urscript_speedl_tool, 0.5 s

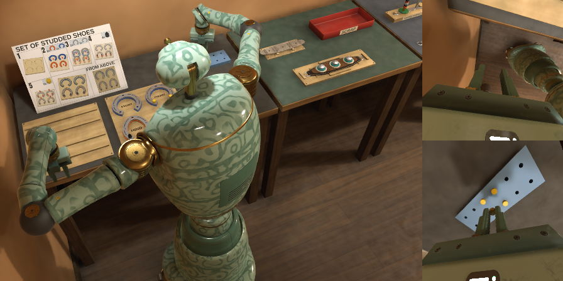R -53 1232 1597, 0 100 1, 99 0 -13, 13. L -546 1178 825, 0 100 0, 92 0 38, 35. Base. Camera 1303, -1 77 64, 100 1 0

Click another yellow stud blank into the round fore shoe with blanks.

speedl(in_tool([-0.202, -0.180, -0.001, 0.00, 0.00, 0.00]), a=5) # right
rq_move(255) # right
speedl(in_tool([0.000, 0.000, 0.000, 0.00, 0.00, 0.00]), a=5) # left
rq_move(174) # left
set_base([0.000, 0.000, 0.000])
